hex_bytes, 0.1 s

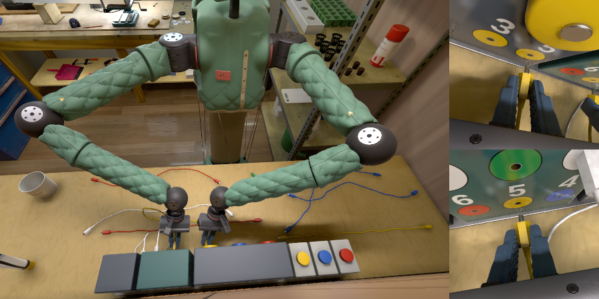R -187 886 155, -9 81 -58, -99 -16 -6, 15. L -61 887 163, -29 75 -60, -91 -40 -6, 15. Base. Camera 1909, 1 82 57, 100 -2 0

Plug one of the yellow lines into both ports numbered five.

8137FB81180A8027F4FFF80F80180E7F17EC800FFF800800800
